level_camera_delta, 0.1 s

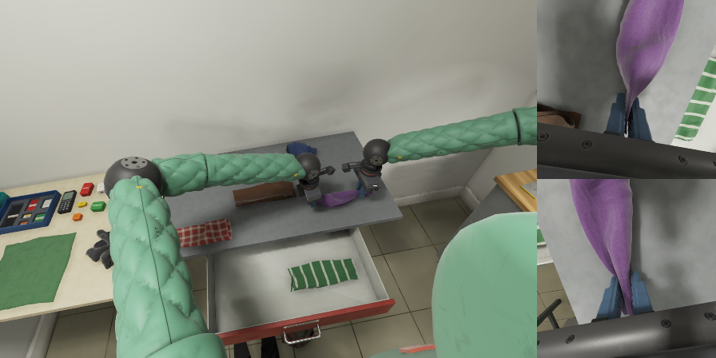R 285 849 644, -10 99 -2, -20 0 98, 15. L 103 850 609, 14 99 3, 19 0 -98, 6. Base. Camera 1645, -6 75 65, 100 7 0

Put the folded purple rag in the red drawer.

R500487500500500500497 L500486500500500500499 B500500500
